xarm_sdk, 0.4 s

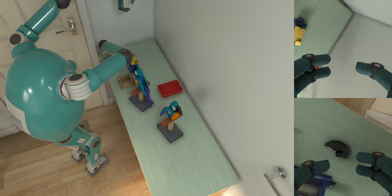R 503 44 34, 24 -1 -97, 1 100 -1, 40, tips 0 -29 129, 12 28 130, -12 28 131. L 715 40 410, 39 -30 -87, 92 5 40, 38, tips 0 28 129, 12 -27 131, -12 -27 131. Base. Camera -268 -913 1249, 46 38 -80, 63 -77 -1
right.set_servo_cartesian([503.2, 44.2, 33.8, -179.5, 13.7, 179.6])
right.set_gripper_position(270)
right.move_thumb(0.0, -29.5, 129.4)
right.move_index(11.5, 27.8, 130.4)
right.move_middle(-11.5, 27.7, 130.5)
left.set_servo_cartesian([714.7, 39.7, 410.3, 155.5, 16.9, 85.4])
left.set_gripper_position(258)
left.move_thumb(0.0, 28.4, 129.3)
left.move_index(11.5, -26.9, 130.6)
left.move_middle(-11.5, -27.1, 130.7)
base.move(0.0, 0.0, 0.0)

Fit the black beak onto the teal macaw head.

right.set_servo_cartesian([504.3, 41.7, 7.6, -179.9, 13.3, 179.5])
right.set_gripper_position(196)
right.move_thumb(0.0, -24.0, 129.2)
right.move_index(11.5, 20.7, 130.3)
right.move_middle(-11.5, 20.5, 130.3)
left.set_servo_cartesian([714.8, 39.6, 410.0, 155.6, 16.9, 85.4])
left.set_gripper_position(260)
left.move_thumb(0.0, 28.4, 129.4)
left.move_index(11.5, -27.0, 130.5)
left.move_middle(-11.5, -27.9, 130.7)
